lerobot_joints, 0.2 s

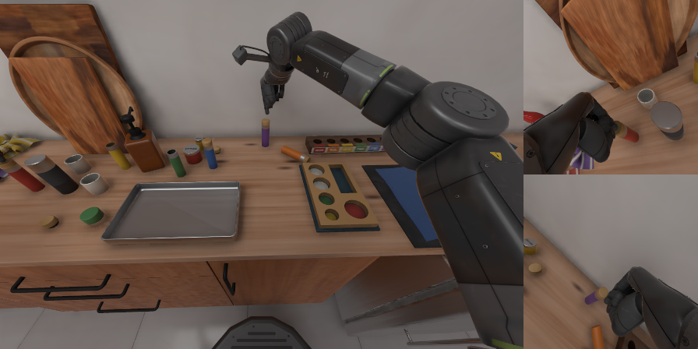R joints 113 7 -87 49 -101 72 -148, 688 -21 161, 0 0 -100, 98 21 0, 0, tips 21 44 80, 17 48 125, 6 44 74, -10 40 66, -22 39 60. L joints 97 76 -62 54 80 -74 -10, 497 689 121, 3 0 -100, -96 -26 -3, 0, tips 21 -44 80, 18 -46 124, 6 -43 75, -10 -40 66, -22 -39 60. Torso joints 206. Base. Head 0 37. Camera 142 -2 412, 71 0 -70, 0 -100 0
{"right_j1.pos": 112.6, "right_j2.pos": 7.0, "right_j3.pos": -87.0, "right_j4.pos": 49.0, "right_j5.pos": -100.9, "right_j6.pos": 72.0, "right_j7.pos": -147.7, "right_grip.pos": 0, "right_thumb_x.pos": 20.7, "right_thumb_y.pos": 44.3, "right_thumb_z.pos": 80.3, "right_index_x.pos": 17.1, "right_index_y.pos": 48.1, "right_index_z.pos": 124.6, "right_middle_x.pos": 6.0, "right_middle_y.pos": 43.8, "right_middle_z.pos": 74.5, "right_ring_x.pos": -9.9, "right_ring_y.pos": 39.9, "right_ring_z.pos": 65.9, "right_little_x.pos": -22.0, "right_little_y.pos": 38.7, "right_little_z.pos": 59.8, "left_j1.pos": 96.5, "left_j2.pos": 76.5, "left_j3.pos": -61.5, "left_j4.pos": 54.0, "left_j5.pos": 80.3, "left_j6.pos": -74.0, "left_j7.pos": -10.1, "left_grip.pos": 0, "left_thumb_x.pos": 20.9, "left_thumb_y.pos": -43.7, "left_thumb_z.pos": 80.4, "left_index_x.pos": 17.6, "left_index_y.pos": -45.7, "left_index_z.pos": 123.7, "left_middle_x.pos": 5.9, "left_middle_y.pos": -43.4, "left_middle_z.pos": 74.5, "left_ring_x.pos": -10.1, "left_ring_y.pos": -40.4, "left_ring_z.pos": 66.3, "left_little_x.pos": -22.2, "left_little_y.pos": -38.6, "left_little_z.pos": 60.1, "t1.pos": 205.6, "forward.pos": 0.0, "left.pos": 0.0, "turn_left.pos": 0.0, "pan.pos": 0.0, "tilt.pos": 37.2}

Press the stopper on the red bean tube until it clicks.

{"right_j1.pos": 112.7, "right_j2.pos": 6.5, "right_j3.pos": -87.0, "right_j4.pos": 48.2, "right_j5.pos": -100.8, "right_j6.pos": 72.1, "right_j7.pos": -148.0, "right_grip.pos": 0, "right_thumb_x.pos": 20.7, "right_thumb_y.pos": 44.4, "right_thumb_z.pos": 80.4, "right_index_x.pos": 16.9, "right_index_y.pos": 47.8, "right_index_z.pos": 124.7, "right_middle_x.pos": 6.2, "right_middle_y.pos": 43.3, "right_middle_z.pos": 74.9, "right_ring_x.pos": -10.4, "right_ring_y.pos": 39.7, "right_ring_z.pos": 66.3, "right_little_x.pos": -22.0, "right_little_y.pos": 38.7, "right_little_z.pos": 59.7, "left_j1.pos": 94.4, "left_j2.pos": 76.7, "left_j3.pos": -62.4, "left_j4.pos": 53.8, "left_j5.pos": 81.0, "left_j6.pos": -72.7, "left_j7.pos": -10.4, "left_grip.pos": 0, "left_thumb_x.pos": 20.9, "left_thumb_y.pos": -44.1, "left_thumb_z.pos": 80.4, "left_index_x.pos": 14.6, "left_index_y.pos": -59.2, "left_index_z.pos": 126.7, "left_middle_x.pos": 5.8, "left_middle_y.pos": -43.1, "left_middle_z.pos": 75.2, "left_ring_x.pos": -9.4, "left_ring_y.pos": -39.7, "left_ring_z.pos": 66.2, "left_little_x.pos": -22.1, "left_little_y.pos": -38.6, "left_little_z.pos": 60.0, "t1.pos": 204.6, "forward.pos": 0.2, "left.pos": 0.0, "turn_left.pos": 0.0, "pan.pos": 0.0, "tilt.pos": 37.2}
